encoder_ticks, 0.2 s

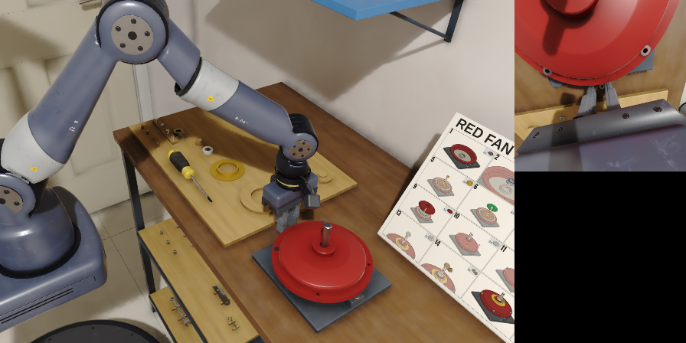R joints 26 47 78 0 55 59, 512 -223 33, 0 1 -100, -100 -8 0, 19. Torso joints 498. Base. Camera 52 -738 715, 46 63 -62, 82 -57 3
2349,2584,2933,2053,2678,2715,19,498,0,0,2048

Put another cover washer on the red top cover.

2340,2592,2952,2053,2652,2723,19,498,0,0,2048
